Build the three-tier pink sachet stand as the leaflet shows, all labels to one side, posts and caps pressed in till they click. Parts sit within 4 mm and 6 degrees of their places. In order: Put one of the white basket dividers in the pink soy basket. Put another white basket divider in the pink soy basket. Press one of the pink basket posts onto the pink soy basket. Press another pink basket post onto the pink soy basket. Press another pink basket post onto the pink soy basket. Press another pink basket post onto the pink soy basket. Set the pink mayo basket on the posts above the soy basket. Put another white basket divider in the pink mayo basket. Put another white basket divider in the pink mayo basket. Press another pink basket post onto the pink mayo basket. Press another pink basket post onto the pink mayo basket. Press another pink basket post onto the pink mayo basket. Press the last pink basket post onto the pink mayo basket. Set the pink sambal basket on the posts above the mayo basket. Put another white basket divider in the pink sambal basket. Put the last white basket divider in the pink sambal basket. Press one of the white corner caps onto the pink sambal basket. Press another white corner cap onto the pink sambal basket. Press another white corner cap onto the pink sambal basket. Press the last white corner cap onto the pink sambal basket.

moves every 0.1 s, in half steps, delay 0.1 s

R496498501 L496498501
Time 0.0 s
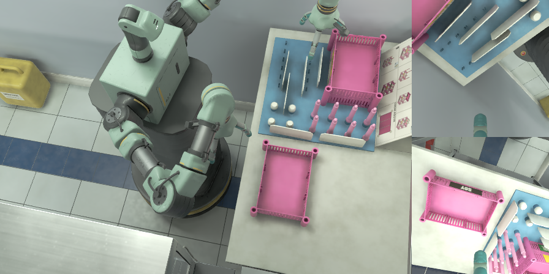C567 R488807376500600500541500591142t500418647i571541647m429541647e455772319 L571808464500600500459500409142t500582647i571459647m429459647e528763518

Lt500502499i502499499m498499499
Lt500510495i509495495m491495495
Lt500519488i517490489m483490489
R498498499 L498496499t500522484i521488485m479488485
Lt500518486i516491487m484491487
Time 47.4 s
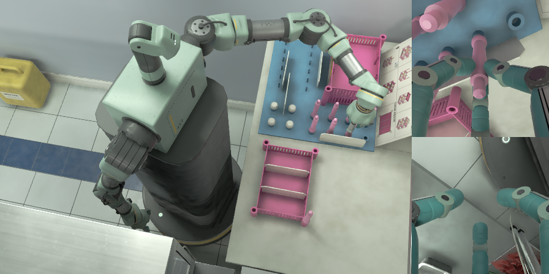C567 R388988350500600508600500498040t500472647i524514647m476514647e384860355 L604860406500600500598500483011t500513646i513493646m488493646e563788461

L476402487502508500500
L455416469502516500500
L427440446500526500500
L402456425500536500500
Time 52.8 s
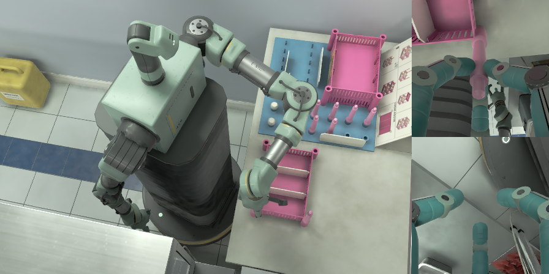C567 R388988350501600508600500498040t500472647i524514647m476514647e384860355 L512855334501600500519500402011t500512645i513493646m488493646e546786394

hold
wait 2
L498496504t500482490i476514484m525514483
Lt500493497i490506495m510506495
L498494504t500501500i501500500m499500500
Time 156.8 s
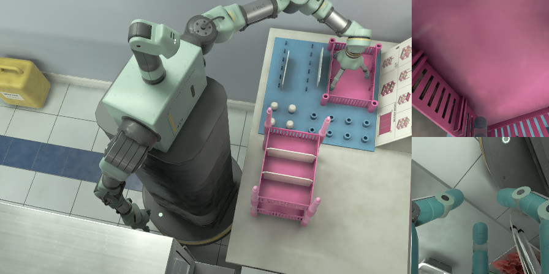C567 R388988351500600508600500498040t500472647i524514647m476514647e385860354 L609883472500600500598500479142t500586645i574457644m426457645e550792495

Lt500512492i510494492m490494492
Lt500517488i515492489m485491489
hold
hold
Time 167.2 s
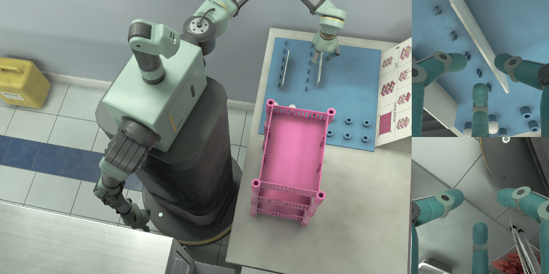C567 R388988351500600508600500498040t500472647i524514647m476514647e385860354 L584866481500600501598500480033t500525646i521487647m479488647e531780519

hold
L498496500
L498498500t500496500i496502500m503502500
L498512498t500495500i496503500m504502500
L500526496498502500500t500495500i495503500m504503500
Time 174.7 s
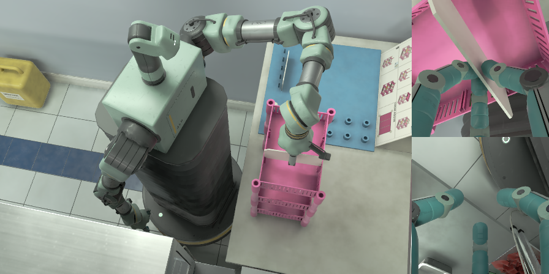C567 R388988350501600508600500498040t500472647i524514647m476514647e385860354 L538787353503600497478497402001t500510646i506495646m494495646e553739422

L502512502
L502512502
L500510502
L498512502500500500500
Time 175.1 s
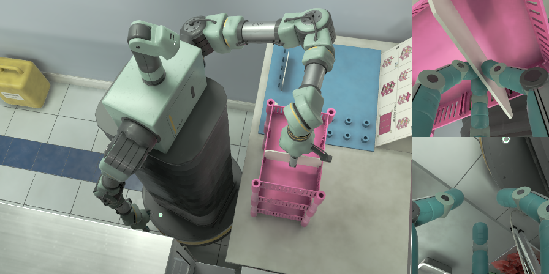C567 R388988350501600508600500498040t500472647i524514647m476514647e385860354 L539790352500600497478497402001t500510646i506495646m494495646e554741422

L498512502
L498512504
L498512504
L498512504
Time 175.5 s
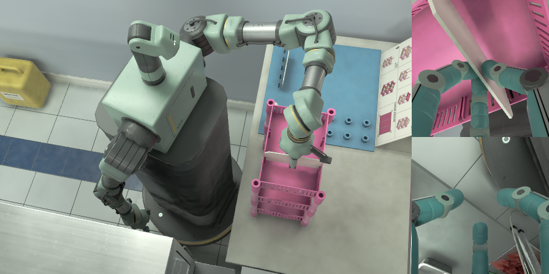C567 R388988350501600508600500498040t500472647i524514647m476514647e385860354 L539792352500600497478497402001t500510646i506495646m494495646e554743422

L498512502
L500510502
L500510502
L498512502
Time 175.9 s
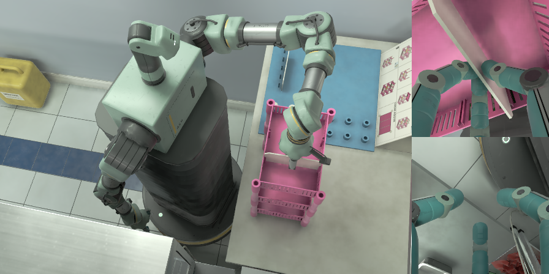C567 R388988350501600508600500498040t500472647i524514647m476514647e385860354 L539795352500600497478497402001t500510646i506495646m494495646e555744422

L498512504
hold
hold
hold
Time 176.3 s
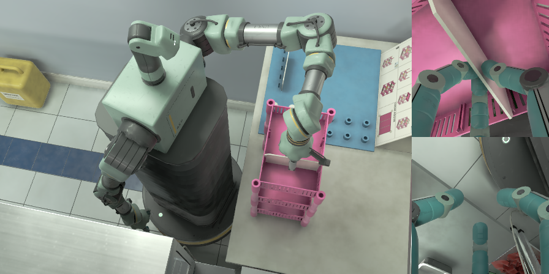C567 R388988350501600508600500498040t500472647i524514647m476514647e385860354 L539797352500600497478497402000t500510646i506495646m494495646e556746422

L498498502
hold
L500500504
L500500506
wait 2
Lt500492496i492505495m508505495
L500498504t500497499i497502499m503502499
Lt500501500i501500500m499500500
L500494504t500502500i502499500m498499500
L498476504t500503499i503498499m497498499
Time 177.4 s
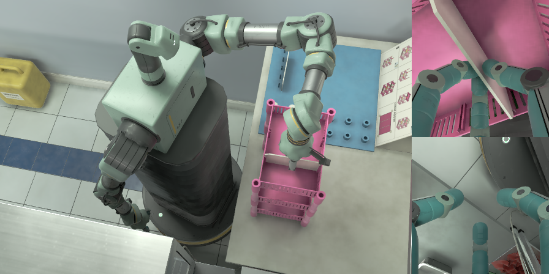C567 R388988350501600508600500498040t500472647i524514647m476514647e385860354 L539797353500600497478497402003t500512647i507495646m493495646e556746423

L498454504t500504500i504498500m496498500e492478500
L500438512500494500500t500512500i512494501m489494501
L507434528500486500500i512494501m488494501
L518444562500470500500
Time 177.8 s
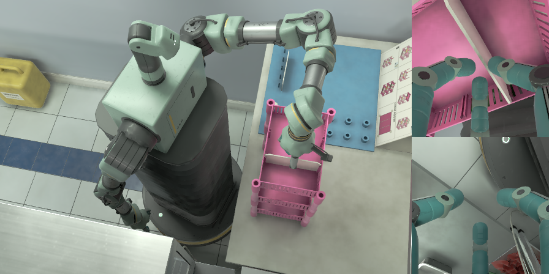C567 R388988350501600508600500498040t500472647i524514647m476514647e385860354 L540788354501600497481497402025t500523647i517490646m483490646e554741424

L529458595500454500500
L537478625502440500500i502499500
L544492641502432500500
L544506647502428502500
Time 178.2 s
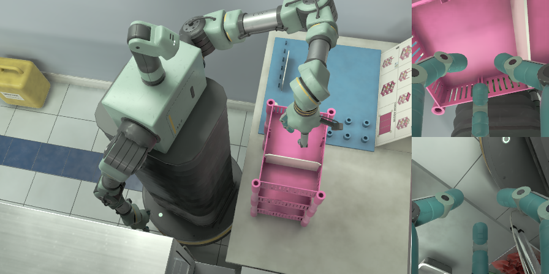C567 R388988350501600508600500498040t500472647i524514647m476514647e385860354 L546783373502600497514497401033t500525646i521488647m479488646e557739442

L544516645502426502500
L542530641502428502500
L540540639502430500500
L538554635502432500500
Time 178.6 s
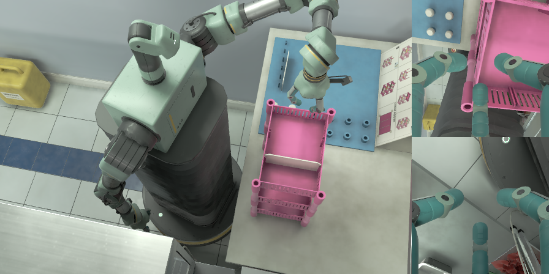C567 R388988350501600508600500498040t500472647i524514647m476514647e385860354 L553787395501600498550498413033t500525646i521488647m479488646e558743461

L537564629502434500500
L537576623502438502500
L535584619502440502500
L533590613502442502500
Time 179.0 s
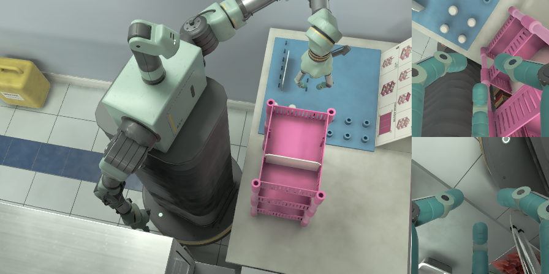C567 R388988351500600508600500498040t500472647i524514647m476514647e385860354 L561801420501600499582499443033t500525646i521488647m479488646e553756489

L531596609502444500500
L531600605502446500500
L529602601502448500500
L527604595500452500500
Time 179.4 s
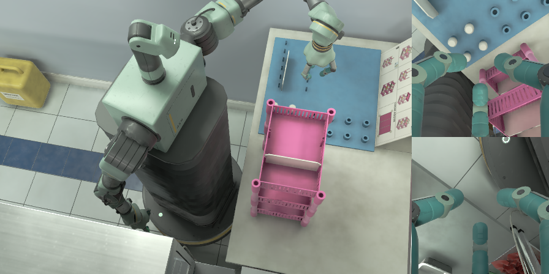C567 R388988351500600508600500498040t500472647i524514647m476514647e385860354 L566816437500600500595500470033t500525646i521488647m479488646e547765501

L524600585500456500500
L518586568500466500500
L511566548500476498500
L505538526
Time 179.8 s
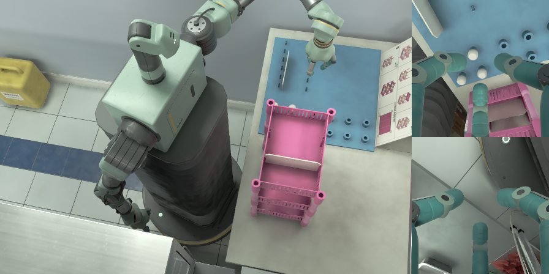C567 R388988351500600508600500498040t500472647i524514647m476514647e385860354 L571835452499600500600501496033t500525646i521488647m479488646e538775514

L500516510502494498500
hold
hold
L498496498500500500500
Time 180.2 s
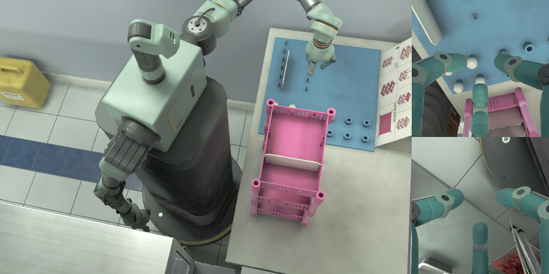C567 R388988350500600508600500498040t500472647i524514647m476514647e385860354 L571837454500600501600500499033t500525646i521488647m479488646e537775514

hold
B499499499
B495495489
B488487472
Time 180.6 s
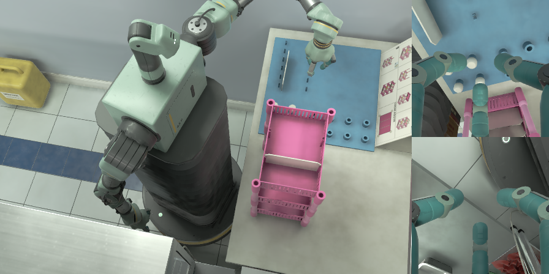C567 R387988351500600507600500497040t500472647i524514647m476514647e384860354 L572838452500600500600500498033t500525646i521488647m479488646e537775513

B480480455
B475475445
B475475444
B479478452
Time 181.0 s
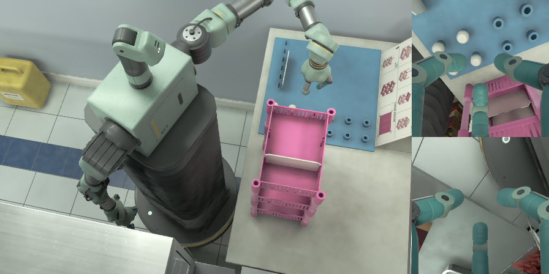C567 R368988355501600508599500484040t500472647i524514647m476514647e369860358 L564837431500600501599500485033t500525646i521488647m479488646e539775499

B485485468
B494494486
hold
hold
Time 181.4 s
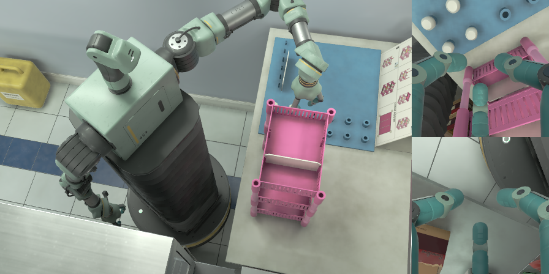C567 R357989358503600507597499476040t500472647i524514647m476514647e356860363 L557836419501600501597500477033t500525646i521488647m479488646e539775485

hold
hold
hold
hold
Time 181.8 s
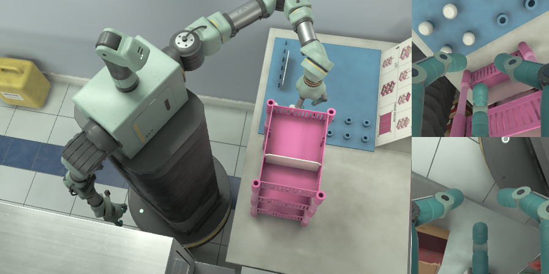C567 R358988358502600507597500476040t500472647i524514647m476514647e356860362 L559837419500600501597500477033t500525646i521488647m479488646e539775486

hold
hold
hold
L498498500
